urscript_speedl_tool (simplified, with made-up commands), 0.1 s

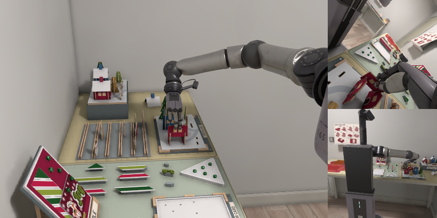R 53 531 982, 1 99 -13, 0 -13 -99, 0, tips 14 34 105, 22 44 106, 6 44 106, -9 36 47. Base. Camera 614, 1 43 90, 100 -1 0

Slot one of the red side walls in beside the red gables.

speedl(in_tool([-0.003, -0.001, 0.014, 0.14, -0.06, -0.27]), a=5)
rq_move(255)
set_thumb([0.000, 0.000, 0.000])
set_index([0.000, 0.000, 0.000])
set_middle([0.000, 0.000, 0.000])
set_ring([0.000, 0.000, 0.000])
set_base([0.000, 0.000, 0.00])
